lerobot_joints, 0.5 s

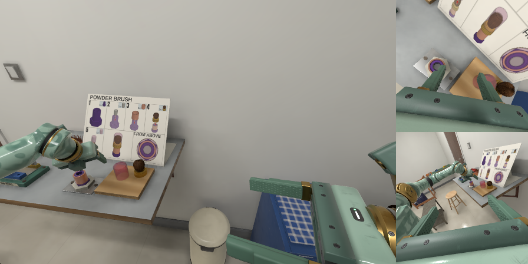R joints 55 32 -33 144 -122 69 -4, 342 13 1141, 12 97 -21, 98 -15 -14, 110. L joints 11 79 2 106 -148 82 36, 505 550 951, 52 25 -81, 61 -78 15, 71. Torso joints 279. Base. Camera 176 30 1341, 83 29 -48, 33 -94 0
{"right_j1.pos": 54.9, "right_j2.pos": 31.6, "right_j3.pos": -33.2, "right_j4.pos": 143.8, "right_j5.pos": -121.9, "right_j6.pos": 68.7, "right_j7.pos": -3.9, "right_grip.pos": 100, "left_j1.pos": 10.7, "left_j2.pos": 79.0, "left_j3.pos": 1.6, "left_j4.pos": 106.4, "left_j5.pos": -147.9, "left_j6.pos": 81.8, "left_j7.pos": 36.5, "left_grip.pos": 64, "t1.pos": 278.5, "forward.pos": 0.0, "left.pos": 0.0, "turn_left.pos": 0.0}

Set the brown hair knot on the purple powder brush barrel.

{"right_j1.pos": 54.8, "right_j2.pos": 31.6, "right_j3.pos": -33.2, "right_j4.pos": 143.8, "right_j5.pos": -121.8, "right_j6.pos": 68.7, "right_j7.pos": -4.0, "right_grip.pos": 100, "left_j1.pos": 52.9, "left_j2.pos": 67.1, "left_j3.pos": -31.5, "left_j4.pos": 96.6, "left_j5.pos": -159.7, "left_j6.pos": 110.0, "left_j7.pos": 38.2, "left_grip.pos": 64, "t1.pos": 278.7, "forward.pos": 0.1, "left.pos": -0.1, "turn_left.pos": 0.0}
